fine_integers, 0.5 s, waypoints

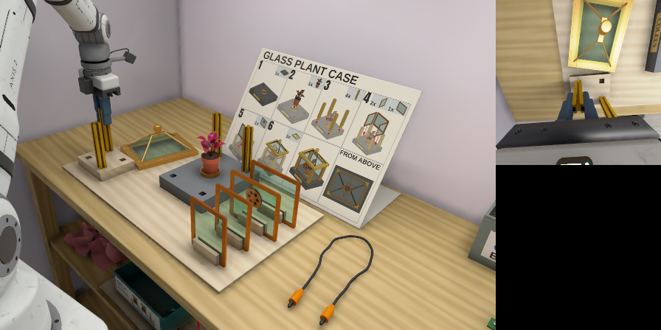R 561 398 127, 0 0 -100, -15 -99 0, 17. Camera -45 -438 563, 73 47 -50, 56 -83 4
56144,39796,12719,-31294,2388,44,1703

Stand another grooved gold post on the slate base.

56443,37580,16719,-31299,2543,-87,0
